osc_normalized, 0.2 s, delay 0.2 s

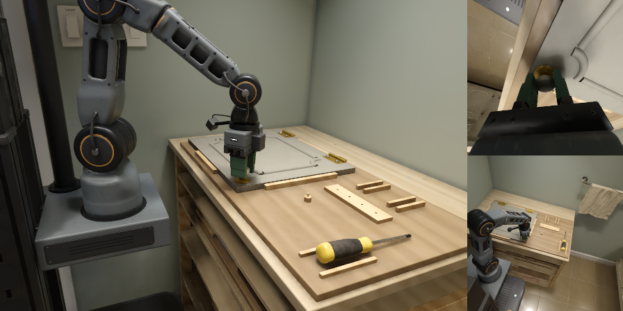R 354 -134 60, -1 0 -100, 78 63 -1, 30. Base. Camera 50 -822 362, 35 87 -33, 93 -37 1

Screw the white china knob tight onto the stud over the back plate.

[0.000, 0.000, 0.000, 0.000, 0.000, -0.590, 1.00, 0.000, 0.000, 0.000]
